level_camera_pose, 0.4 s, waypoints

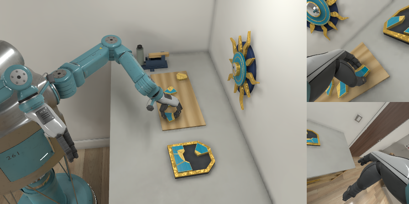R -278 647 490, 0 100 0, 71 0 -71, 96, tips 15 -12 123, 21 106 124, 4 106 125. L 57 939 866, 0 100 0, -97 0 -22, 34, tips 15 -23 124, 23 -71 125, 6 -72 125. Camera 966, -1 70 71, 100 2 0
R431662372500600500571500429096t500500500i500500500m500500500 L514735467500600500403500478034t500500500i500500500m500500500

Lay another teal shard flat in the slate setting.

L514729465500600501401500485019t500496499i500503500m500503499
